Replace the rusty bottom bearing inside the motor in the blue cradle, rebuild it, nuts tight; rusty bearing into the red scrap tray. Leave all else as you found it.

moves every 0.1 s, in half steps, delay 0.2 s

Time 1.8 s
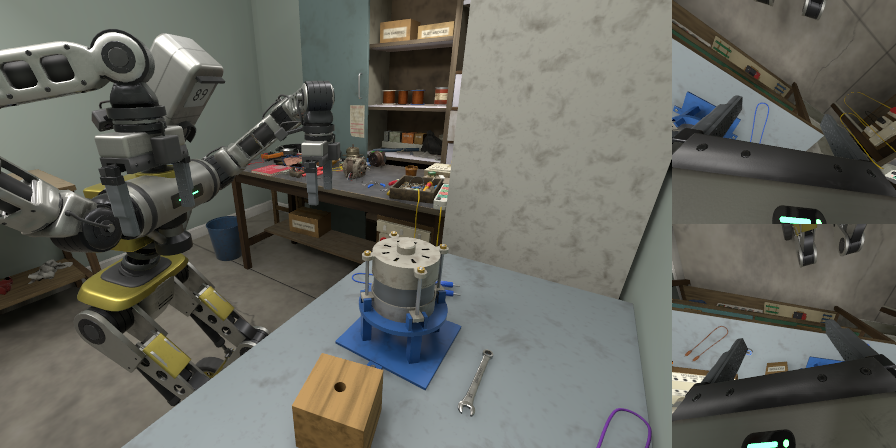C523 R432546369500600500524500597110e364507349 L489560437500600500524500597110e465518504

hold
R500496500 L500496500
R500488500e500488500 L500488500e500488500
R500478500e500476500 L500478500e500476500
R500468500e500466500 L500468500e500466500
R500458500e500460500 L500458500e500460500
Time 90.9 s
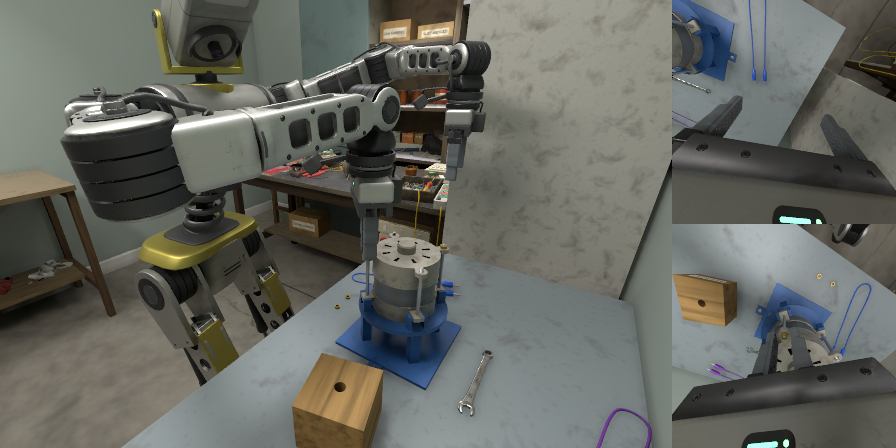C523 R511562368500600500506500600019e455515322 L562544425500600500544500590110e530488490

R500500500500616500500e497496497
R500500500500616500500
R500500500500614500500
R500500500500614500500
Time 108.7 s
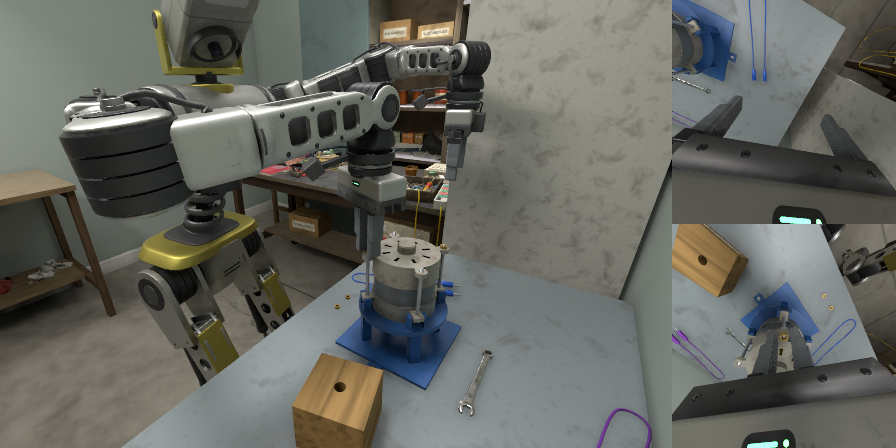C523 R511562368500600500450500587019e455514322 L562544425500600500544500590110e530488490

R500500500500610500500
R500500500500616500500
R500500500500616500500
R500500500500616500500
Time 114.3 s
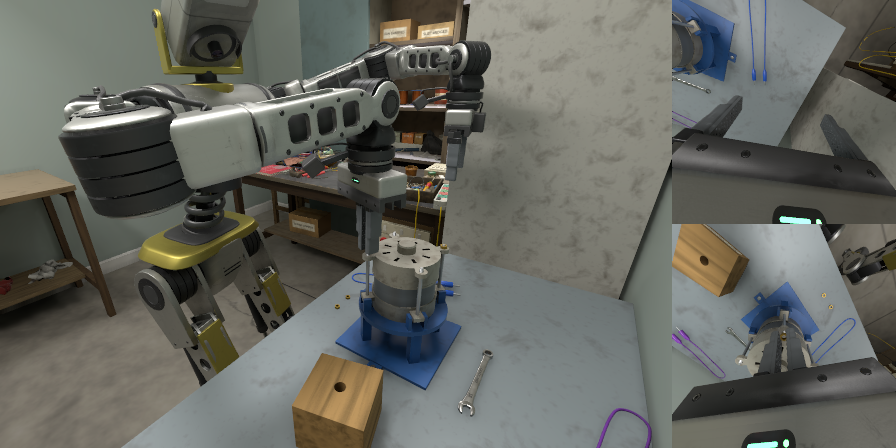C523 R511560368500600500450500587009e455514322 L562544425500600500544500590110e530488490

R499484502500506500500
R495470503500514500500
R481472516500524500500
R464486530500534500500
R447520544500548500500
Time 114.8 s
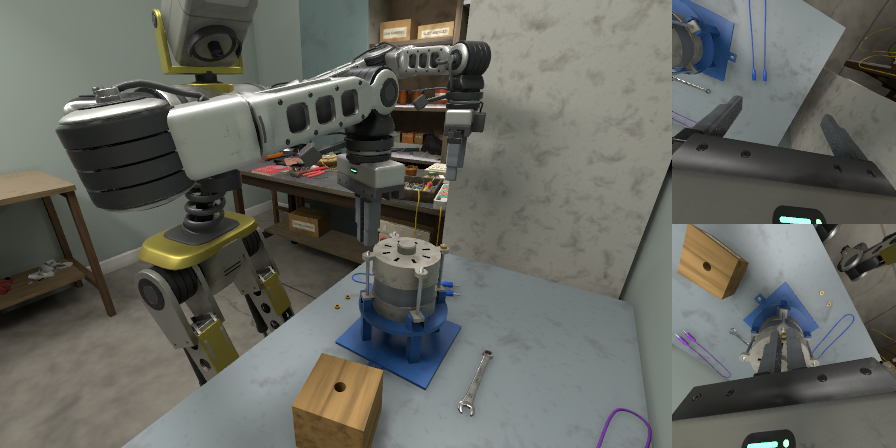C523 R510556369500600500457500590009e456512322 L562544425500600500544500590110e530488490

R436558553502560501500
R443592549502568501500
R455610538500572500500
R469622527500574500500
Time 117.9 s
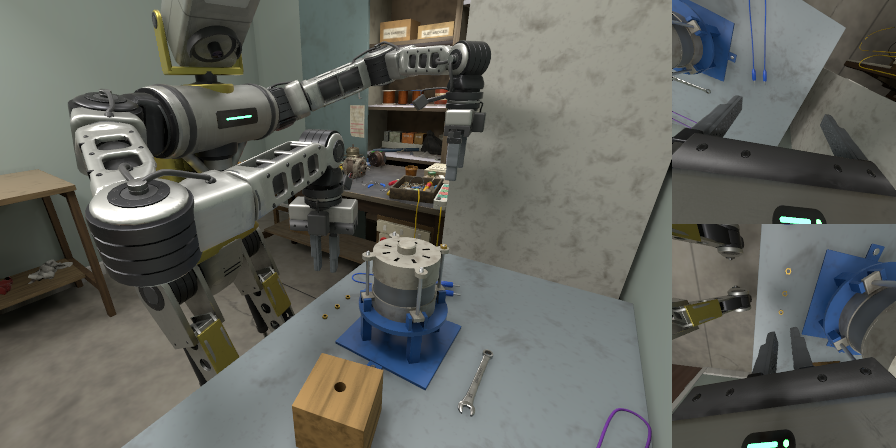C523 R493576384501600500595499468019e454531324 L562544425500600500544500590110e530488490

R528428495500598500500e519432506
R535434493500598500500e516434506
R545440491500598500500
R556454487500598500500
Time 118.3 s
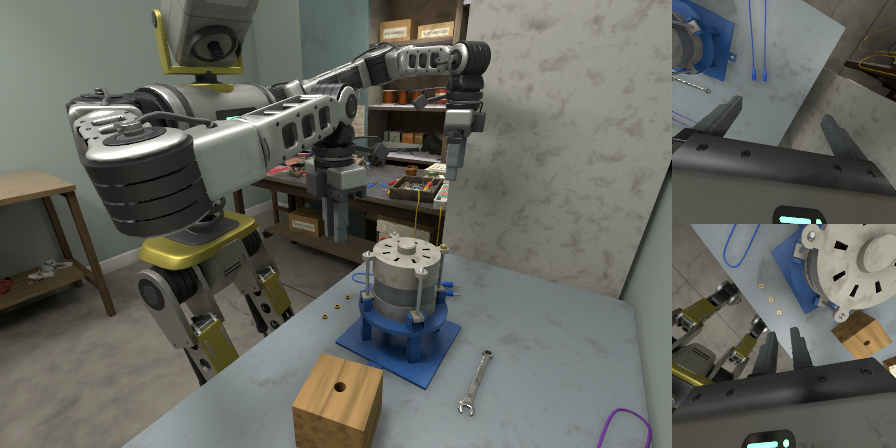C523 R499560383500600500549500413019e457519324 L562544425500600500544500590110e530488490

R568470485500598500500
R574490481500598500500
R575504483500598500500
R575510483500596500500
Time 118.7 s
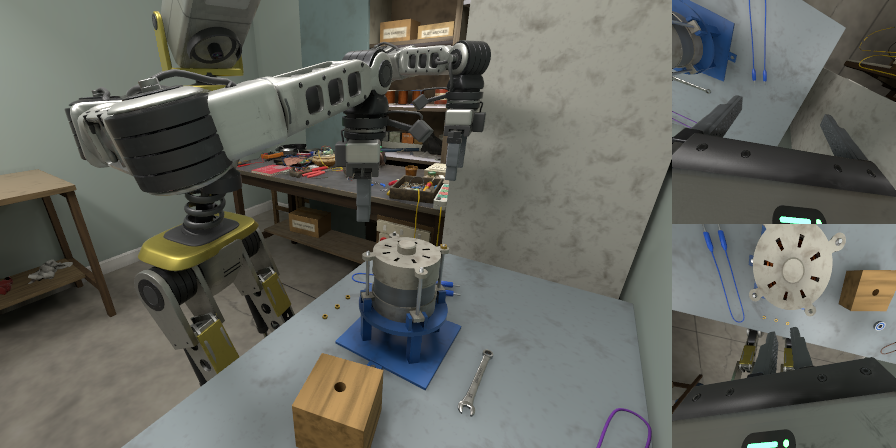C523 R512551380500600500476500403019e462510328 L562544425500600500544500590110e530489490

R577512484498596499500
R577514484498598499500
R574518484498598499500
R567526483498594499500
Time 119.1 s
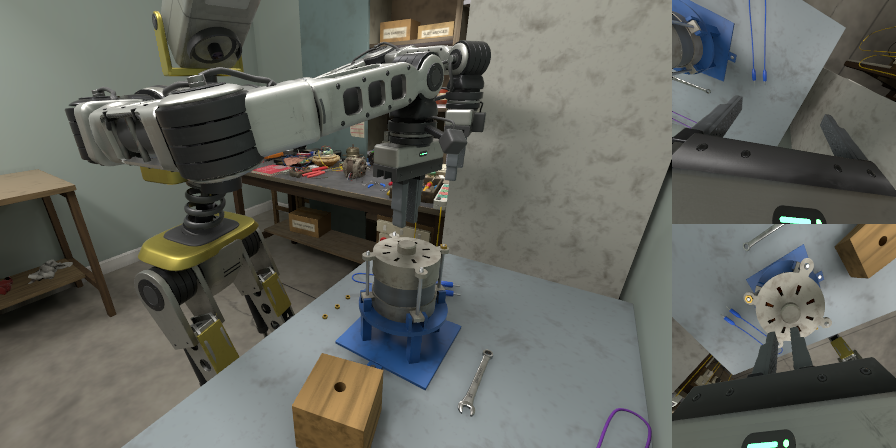C523 R529553376500600500417500444019e469510335 L562544425500600500544500590110e530489490

R557534486500584500500
R533536492501554498500
R511532499500522497500
R501518498498506499500
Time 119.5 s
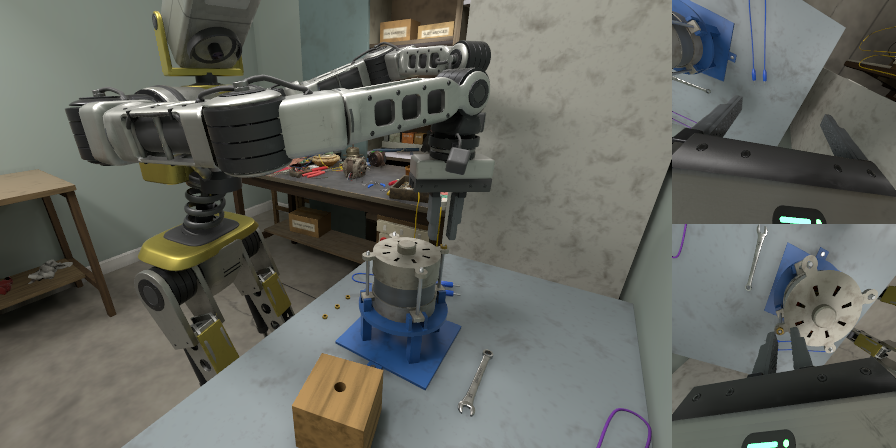C523 R542559373499600500400499506019e476511345 L562544425500600500544500590110e530489490

hold
hold
hold
R500500500500500500481
hold
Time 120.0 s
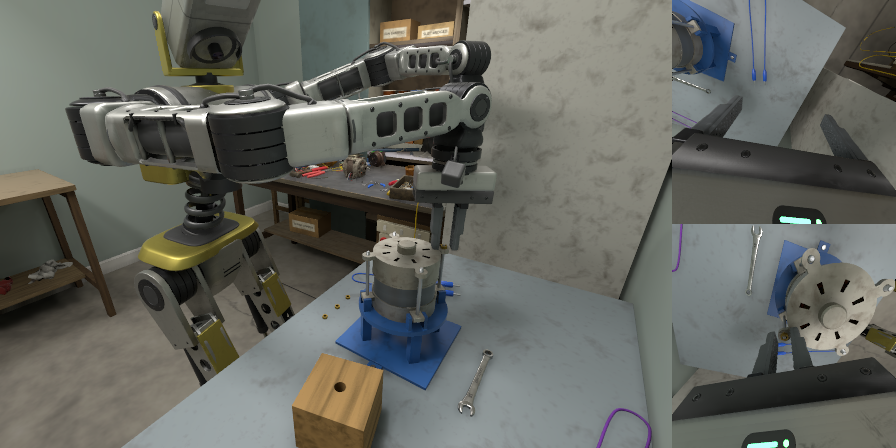C523 R543562373500600500401500512019e476513345 L562544425500600500544500590110e530489490

hold
hold
R500500500501492498500
R500500500501452498500
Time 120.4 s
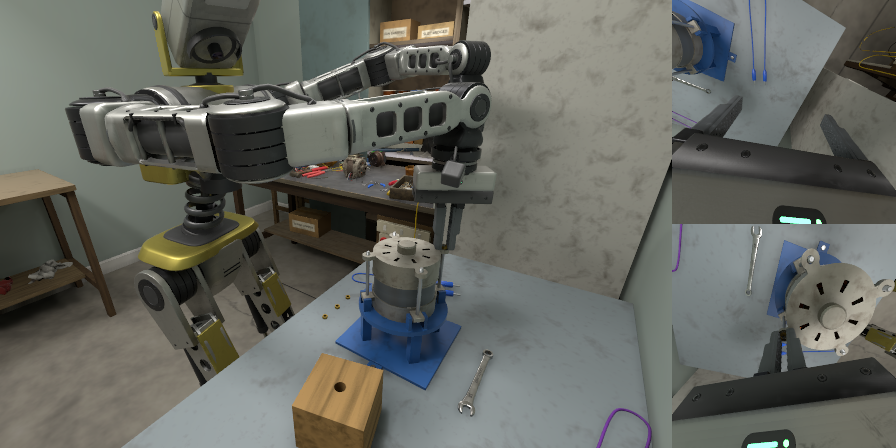C523 R542562373500600500401500512009e476513345 L562544425500600500544500590110e530489490

R502500501500412500500
R500500500500392500500
R500500500500388500500
R500500500500388500500
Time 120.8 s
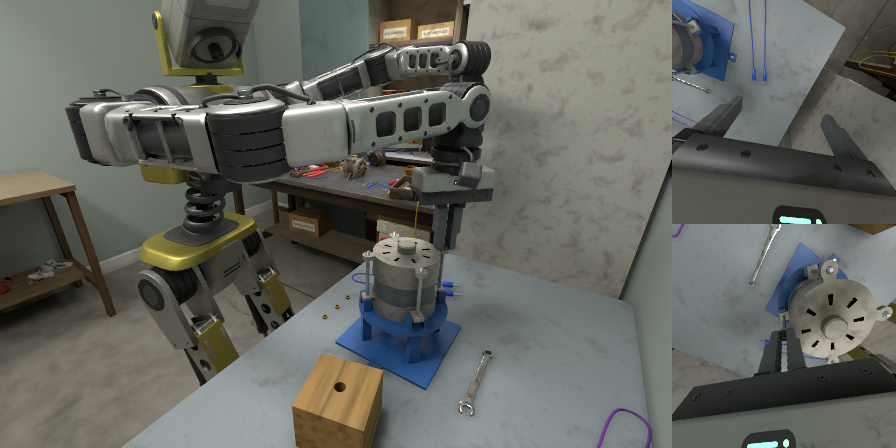C523 R542562373500600500403500478009e476513345 L562544425500600500544500590110e530489490

R500500500500390500500
R500500500500390500500
R500500500500388500500
R500500500500388500500
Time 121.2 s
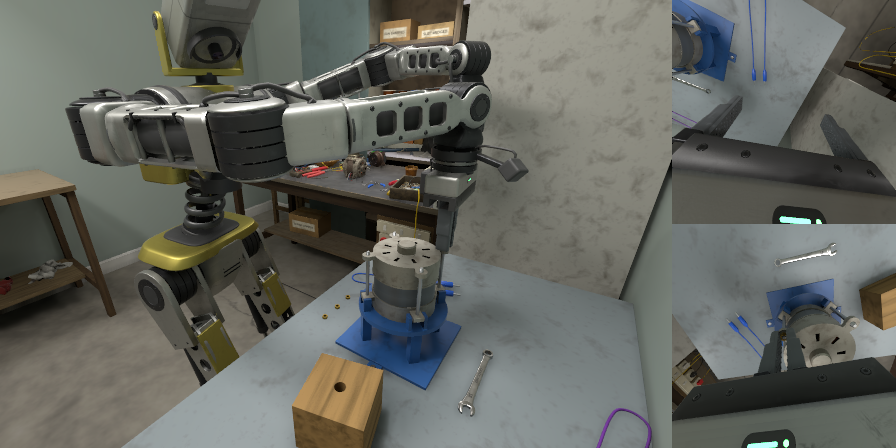C523 R543562373500600500452500413009e476513345 L562544425500600500544500590110e530489490

R500500500500388500500
R500500500500388500500
R500500500500388500500
R500500500500390500500
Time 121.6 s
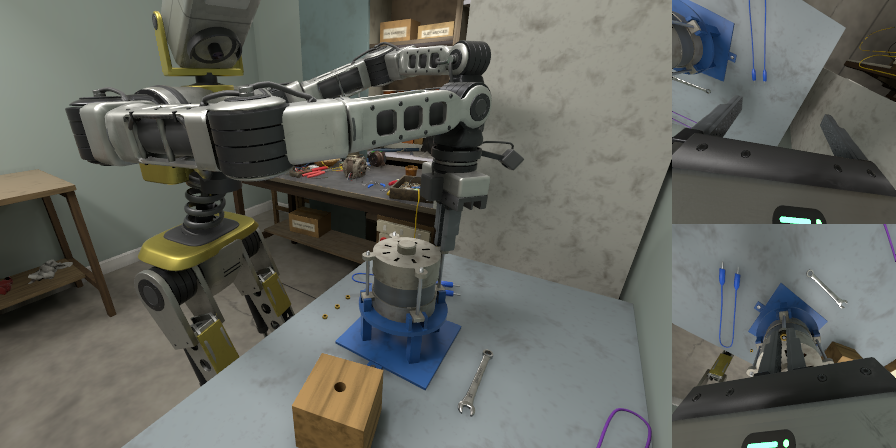C523 R543562373500600500523500403009e476512345 L562544425500600500544500590110e530489490

R500500500500390500500
R500500500500388500500
R501500498500388500500
R501500498500388500500
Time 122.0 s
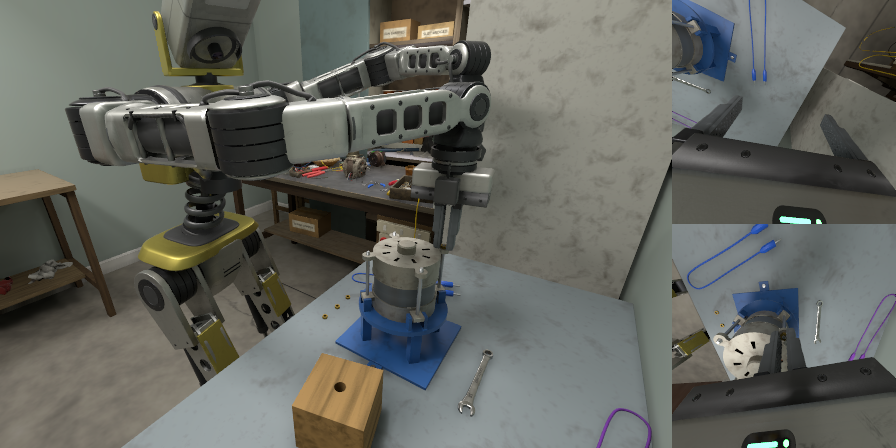C523 R542562373500600500592500461009e476512345 L562544425500600500544500590110e530489490

R501500498500388500500
R501500498500390500500
R501500498500390500500
R501500498500388500500
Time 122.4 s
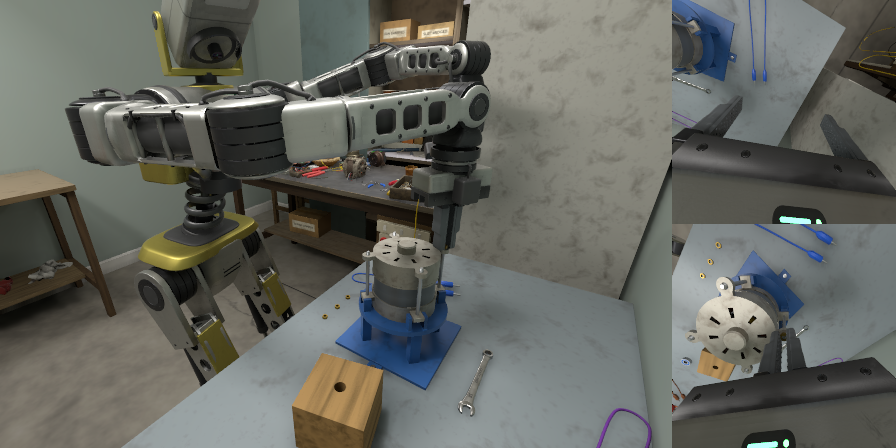C523 R542562373500600500590500544009e476512345 L562544425500600500544500590110e530489490

R501500498500388500500
R501500498500388500500
R501502498500396500500
R503502500500436500500
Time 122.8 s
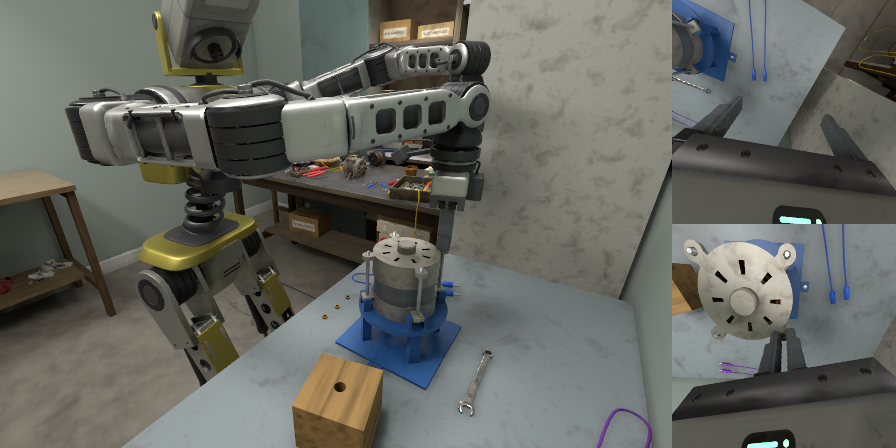C523 R542562373500600500538500593009e476512345 L562544425500600500544500590110e530489490

R503502500500478500500
hold
hold
R503502500500500500510
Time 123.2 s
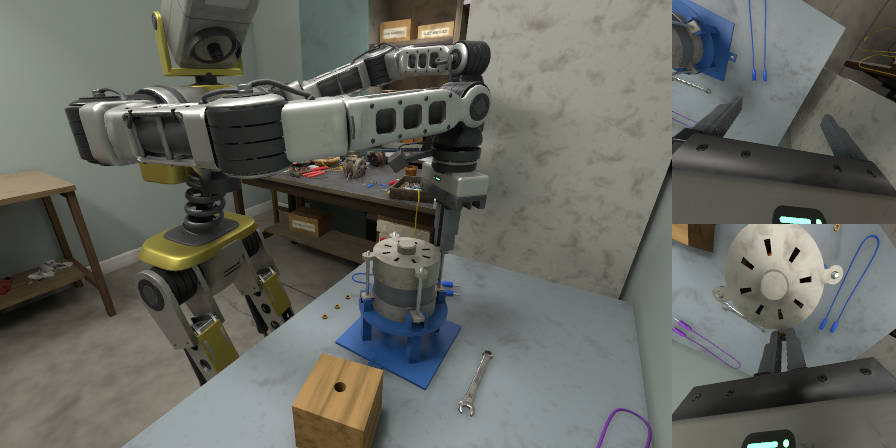C523 R542562373500600500478500598009e476512345 L562544425500600500544500590110e530489490

hold
R500500500
hold
R499500502500510500500
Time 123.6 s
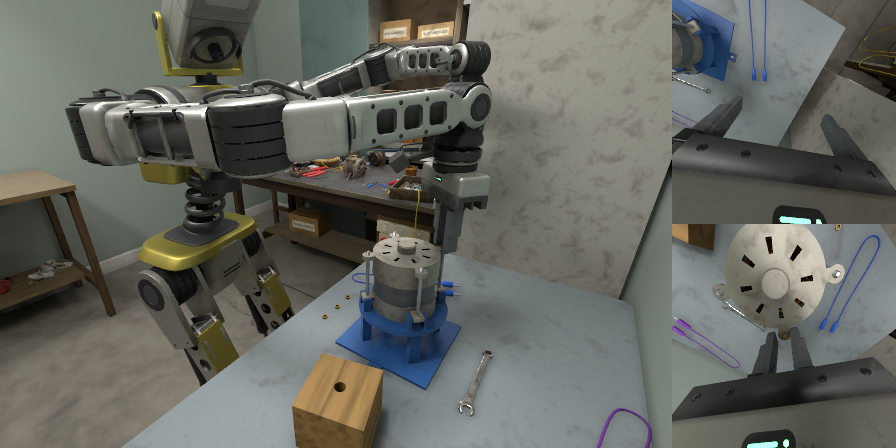C523 R543562373500600500478500597019e476512345 L562544425500600500544500590110e530489490

R500500500500550500500
R500500500500592500500
R500500500500610500500
R500500500500614500500
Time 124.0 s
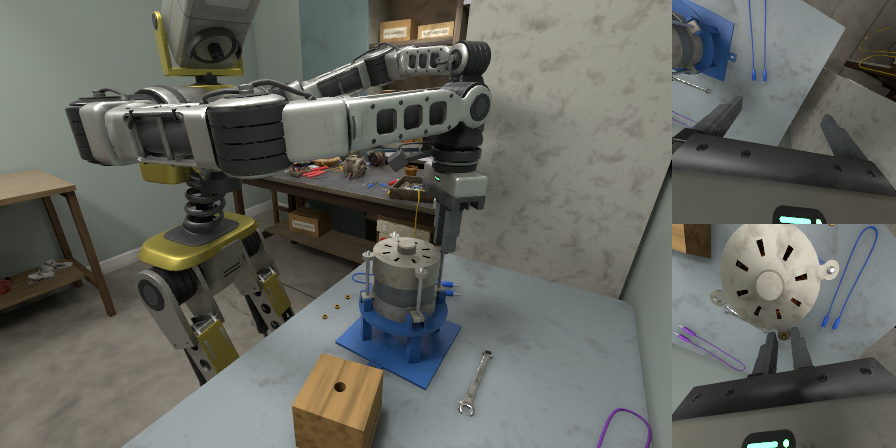C523 R542562373500600500494500600019e476512345 L562544425500600500544500590110e530489490

R500500500500616500500
R500500500500616500500
R500500500500616500500
R500500500500616500500
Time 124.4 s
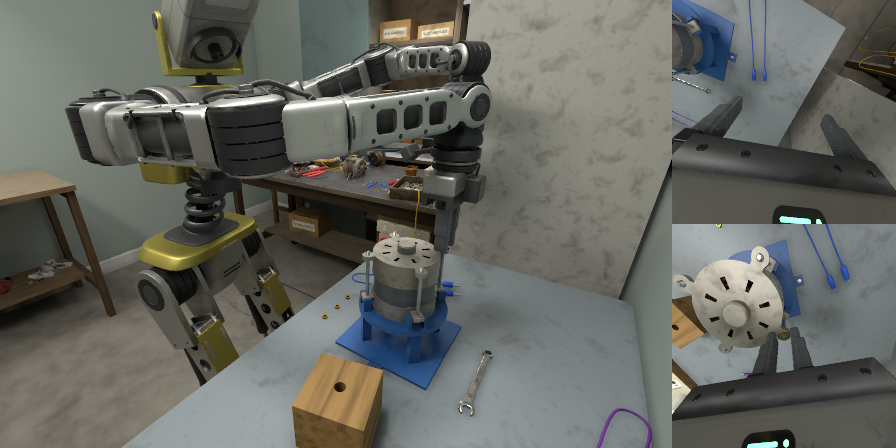C523 R542562373500600500571500571019e476512345 L562544425500600500544500590110e530489490

R500500500500616500500
R500500500500616500500
R500500500500616500500
R501500498500616500500
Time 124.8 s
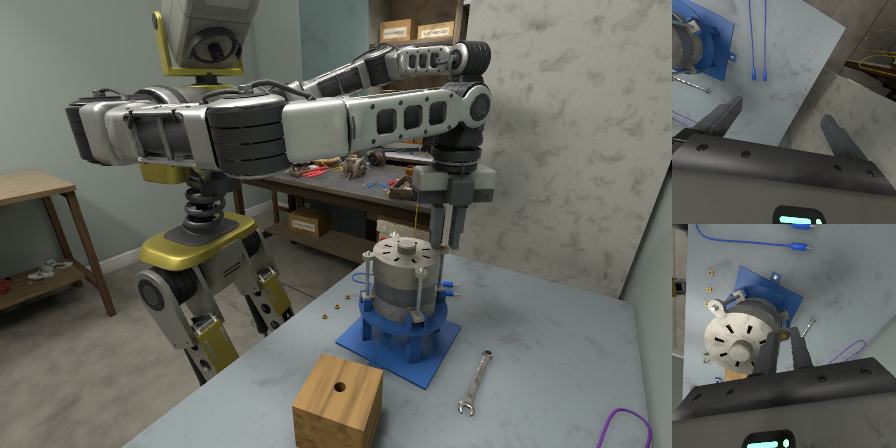C523 R542562373500600500600500502019e476512345 L562544425500600500544500590110e530489490

R501500498500616500500
R500500500500616500500
R499500502500614500500
R500500500500614500500
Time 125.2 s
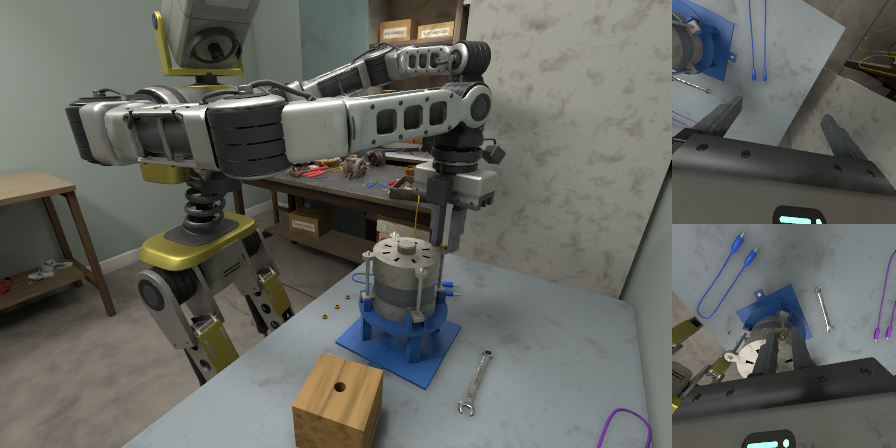C523 R543562373500600500557500418019e476512345 L562544425500600500544500590110e530489490

R500500500500616500500
R500500500500616500500
R500500500500616500500
R500500500500616500500
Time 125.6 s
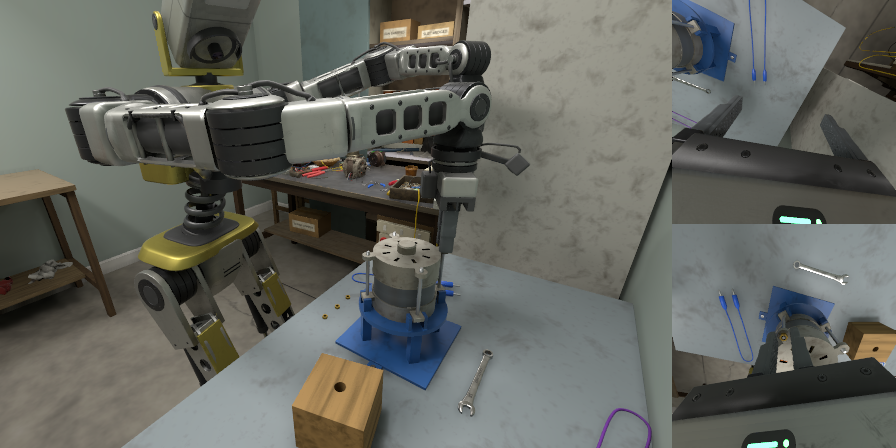C523 R543562373500600500485500401019e476512345 L562544425500600500544500590110e530489490

R500500500500616500500
R500500500500616500500
R500500500502616501500
R500500500502608501481
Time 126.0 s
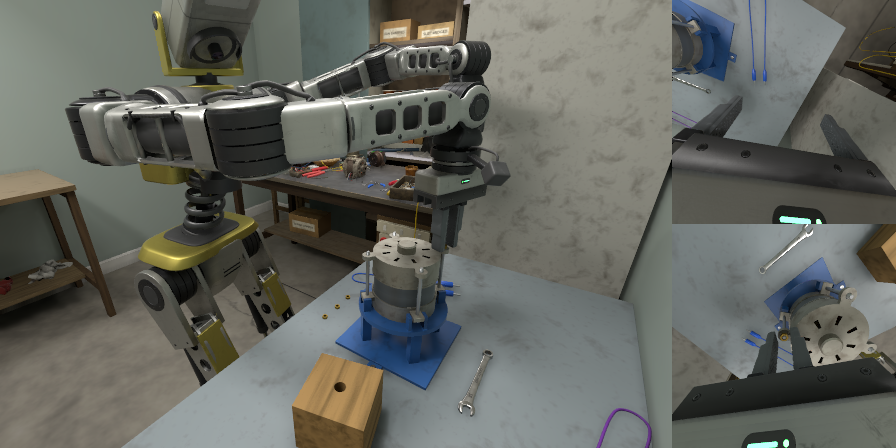C523 R543562373501600500409500458019e476512345 L562544425500600500544500590110e530489490

R500500500500566500500
R502500501500524500500
hold
R502500501500492500500
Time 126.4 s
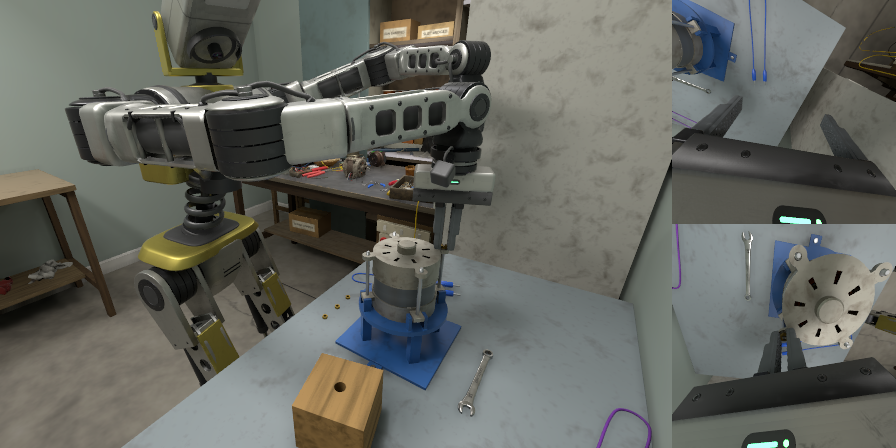C523 R542562373500600500404500528009e476512345 L562544425500600500544500590110e530489490

R502500501500450500500
R502500501500406500500
R502500501500388500500
R500500500500384500500
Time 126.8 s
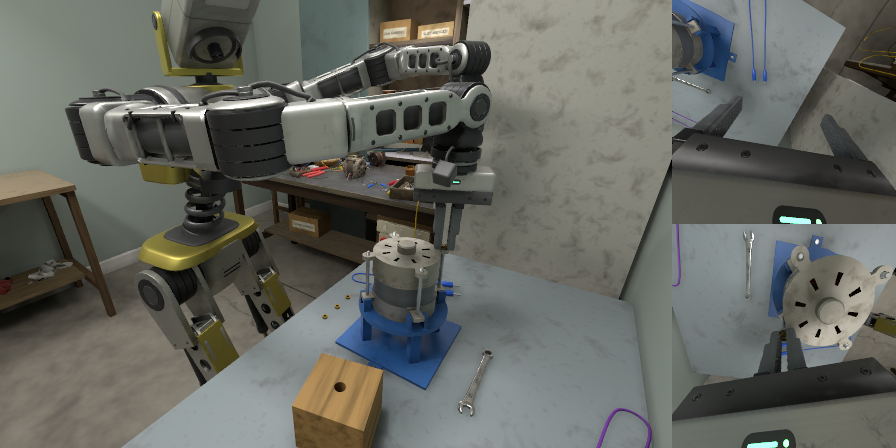C523 R542562373500600500401500516009e476512345 L562544425500600500544500590110e530489490

R500500500501384498500
R500500500501384498500
R500500500500384500500
R500500500500384500500
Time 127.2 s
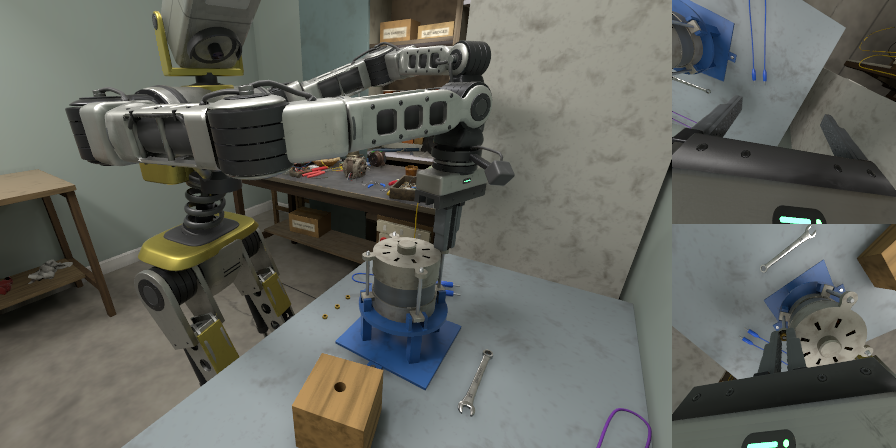C523 R542562373500600500417500444009e476512345 L562544425500600500544500590110e530489490

R500500500500386500500
R500500500500386500500
R500500500500384500500
R498500499500384500500
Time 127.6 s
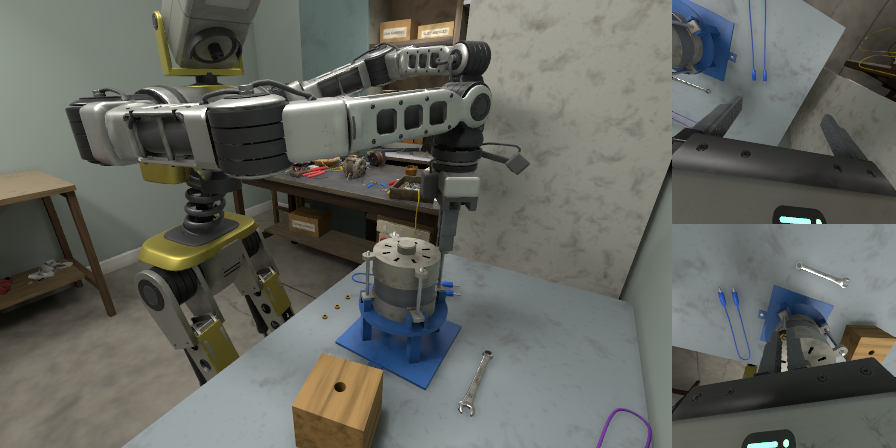C523 R543562373500600500500500400009e476512345 L562544425500600500544500590110e530489490

R498500499500384500500
R500500497500384500500
R500500497500384500500
R500500497500384500500
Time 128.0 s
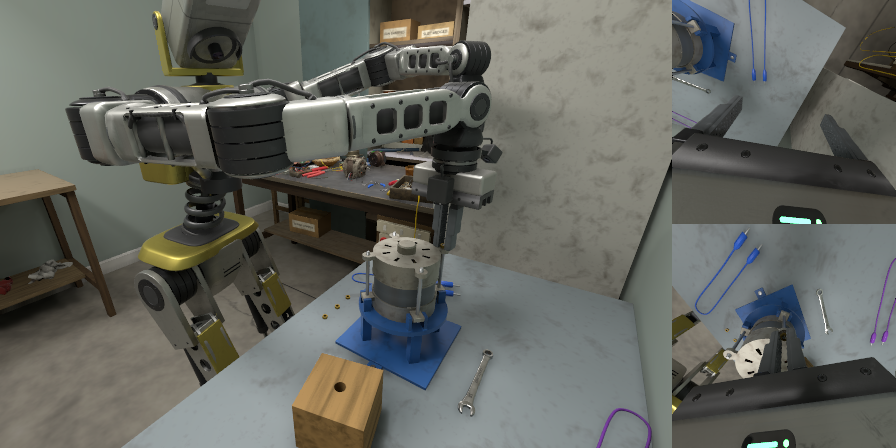C523 R543562373500600500577500436009e476512345 L562544425500600500544500590110e530489490

R500500497500386500500
R501500498500386500500
R501500498500384500500
R501500498500384500500
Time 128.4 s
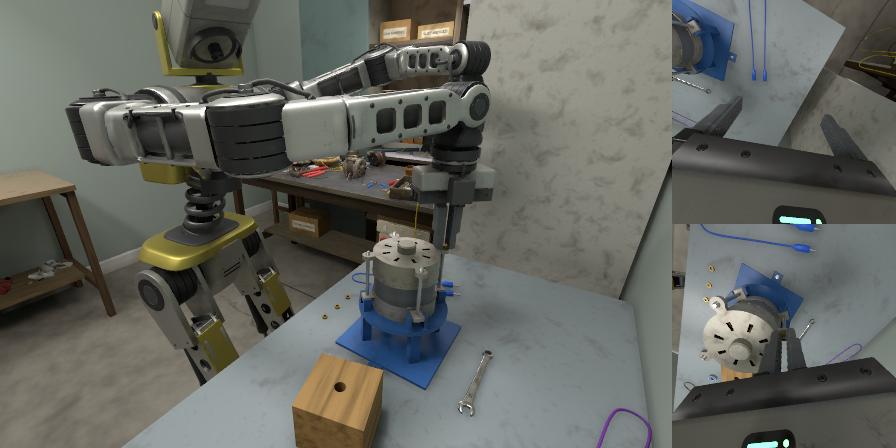C523 R542562373500600500598500518009e476512345 L562544425500600500544500590110e530489490

R501500498500384500500
R501500498500384500500
R501500498500384500500
R501500498500392500500
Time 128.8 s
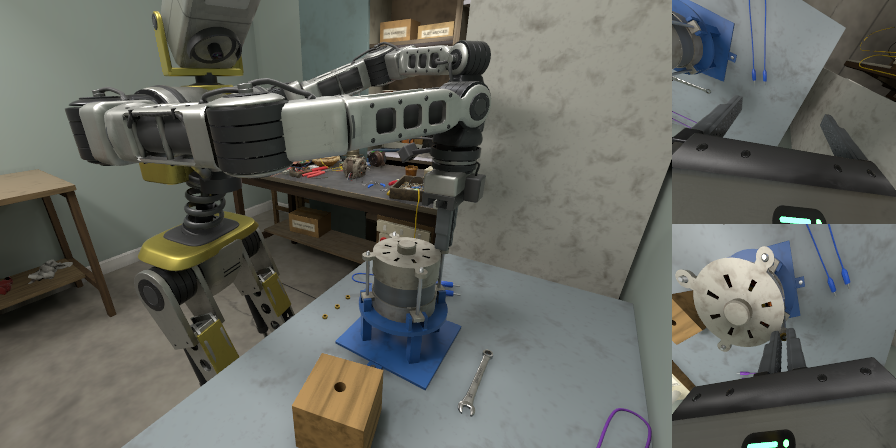C523 R542562373500600500549500587009e476512345 L562544425500600500544500590110e530489490

R503500500501434498500
R503500500501476498500
hold
hold
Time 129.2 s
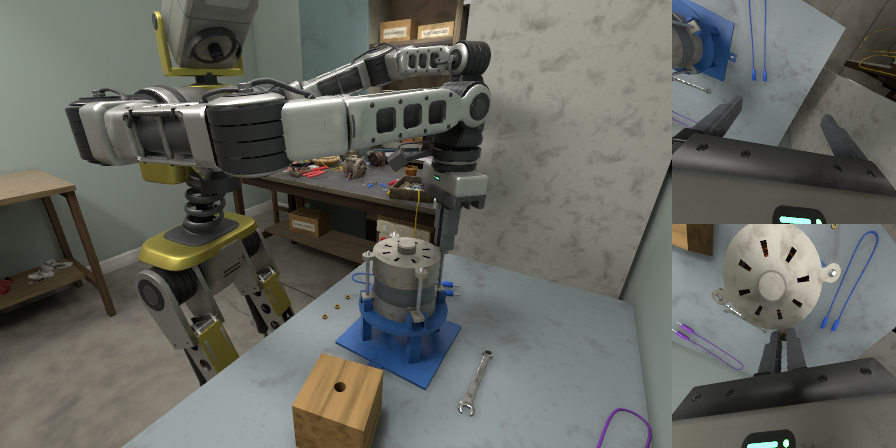C523 R542562373500600500480500598009e476512345 L562544425500600500544500590110e530489490

R503500500500502500510
hold
hold
hold
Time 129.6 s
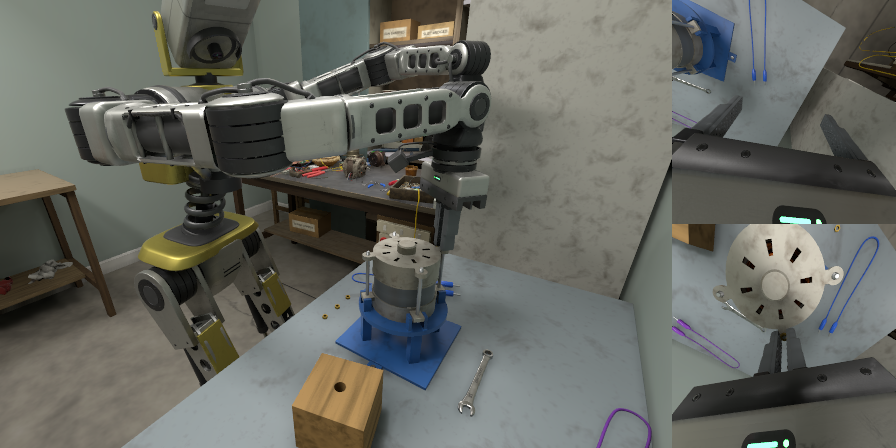C523 R542562373500600500478500597018e476512345 L562544425500600500544500590110e530489490

R499500502500508500500
R500500500500548500500
R500500500500592500500
R500500500500612500500
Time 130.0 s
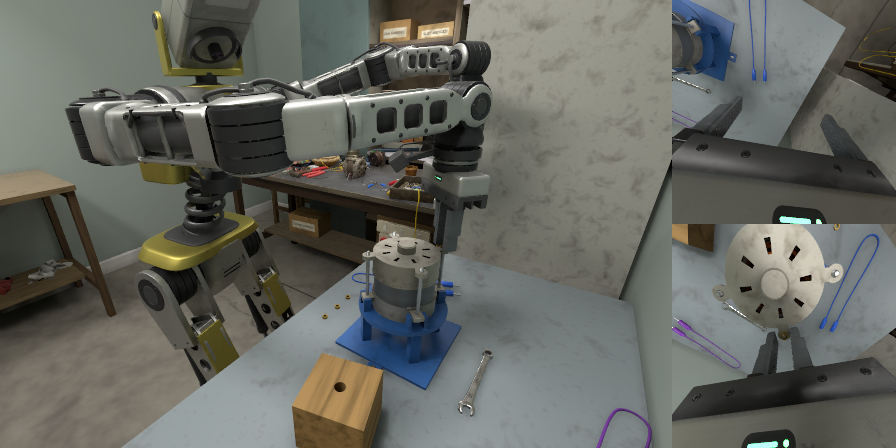C523 R543562373500600500480500598019e476512345 L562544425500600500544500590110e530489490

R500500500500616500500
R500500500500616500500
R500500500500616500500
R500500500500616500500
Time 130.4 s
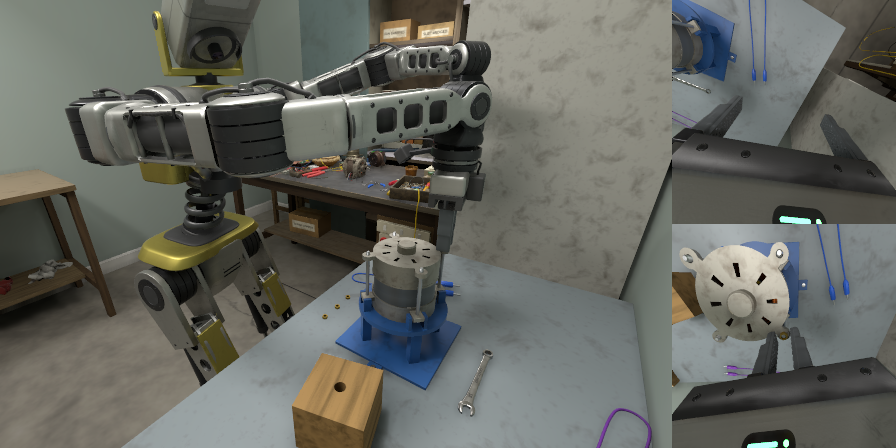C523 R543562373500600500544500590019e476512345 L562544425500600500544500590110e530489490

R498500499500616500500
R498502499500616500500
R500502500500616500500
R500500500500614500500
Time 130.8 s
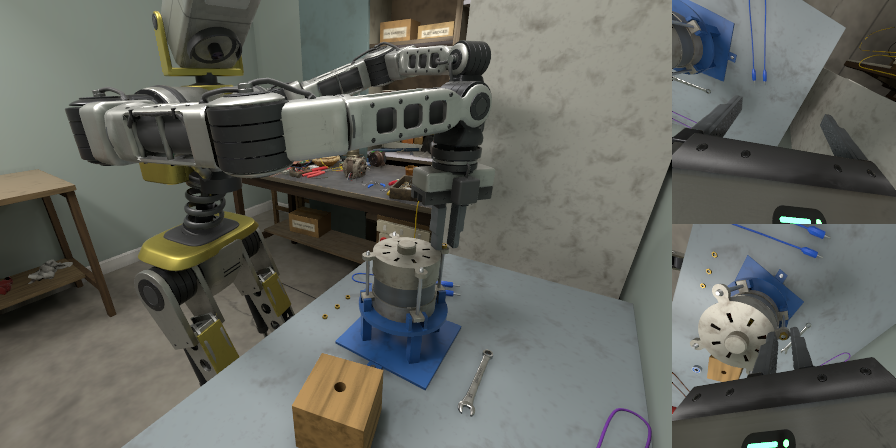C523 R543562373500600500597500523019e476512345 L562544425500600500544500590110e530489490

R500500500500614500500
R500500500500616500500
R500500500500616500500
R500500500500616500500
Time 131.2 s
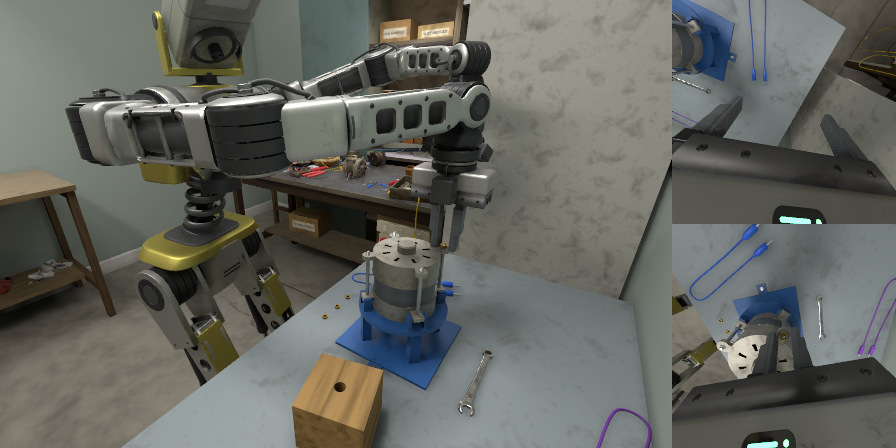C523 R542562373500600500574500432019e476512345 L562544425500600500544500590110e530489490

R500500500500616500500
R500500500500616500500
R500500500500616500500
R500500500500616500500
